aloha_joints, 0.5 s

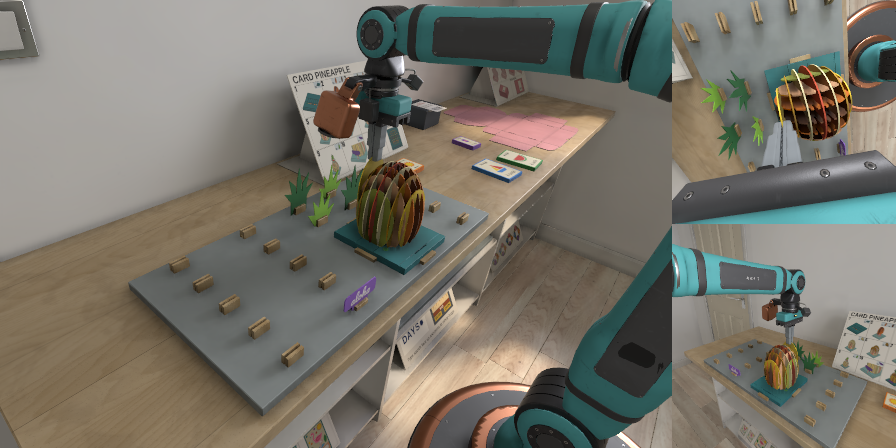R joints -17 -10 106 0 85 -91, 531 143 197, -2 -1 -100, -95 -31 2, 1. Camera -91 628 520, 71 -46 -53, -51 -86 6
[-0.297, -0.169, 1.844, -0.002, 1.488, -1.587, 0.01]

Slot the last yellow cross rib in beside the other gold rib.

[-0.297, -0.169, 1.862, -0.002, 1.469, -1.587, 0.00]
